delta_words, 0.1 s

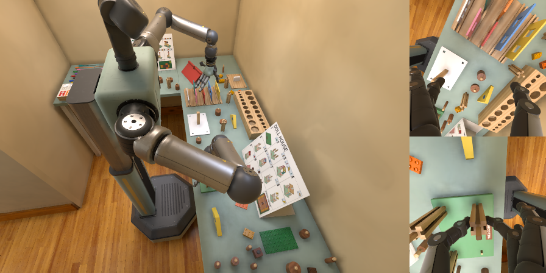R 41 941 472, -2 100 -2, -99 -2 -16, 19, tips 0 -19 144, 23 78 145, 0 18 146, -23 78 145. L 50 803 1108, 0 100 0, 79 0 62, 125, tips 0 73 145, 23 -101 131, 0 -70 147, -23 -101 131. Base. Camera 1035, 2 78 63, 100 -2 0

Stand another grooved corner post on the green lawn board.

R right 0 open 1t500499500i500500500m500500499r500500500 L right 0 tipaway 0 close 17t500490500i500498498m500509500r500498498 B500500500
